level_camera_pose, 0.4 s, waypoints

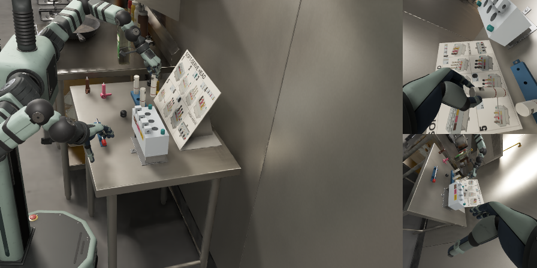R -229 821 1102, 32 93 18, 25 -27 93, 81, tips 13 -10 103, 18 89 104, 3 90 105, -11 90 102. L -115 903 1778, 19 95 23, -78 0 63, 11, tips 13 -22 104, 13 -53 106, 6 -37 53, -8 -35 47. Base. Camera 1954, 6 56 83, 99 -10 0
R443705526532593518525473593081t500500500i500500500m500500500r500500500 L471726695519595523422500563011t500500500i500500500m500500500r500500500 B500500500

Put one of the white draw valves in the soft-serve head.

R443705525 L474706664524596518440500580000t501483495i503518493
